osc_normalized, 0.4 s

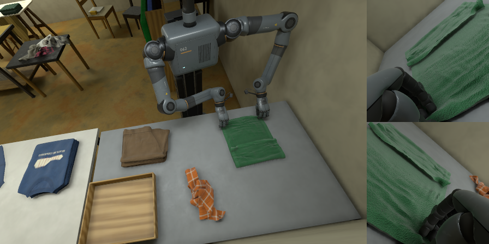R 346 101 18, 6 -1 -100, 99 -13 7, 10, tips 17 31 124, 24 57 124, 6 58 124, -14 61 121. L 375 350 18, 8 1 -100, -99 12 -8, 8, tips 16 -34 124, 25 -60 124, 6 -58 125, -14 -60 121. Base. Camera 896 -260 999, -56 9 -82, 30 95 -10

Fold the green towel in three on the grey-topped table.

[0.017, -0.005, -0.003, -0.004, -0.036, 0.001, 1.00, 0.001, 0.041, 0.000, 0.002, -0.034, 0.003, 0.000, -0.032, 0.001, 0.003, -0.031, 0.000, 0.019, -0.001, -0.004, -0.010, -0.051, -0.001, 1.00, 0.004, -0.030, 0.000, -0.003, 0.030, 0.000, 0.000, 0.037, -0.002, 0.003, 0.031, 0.000, 0.000, 0.000, 0.000]
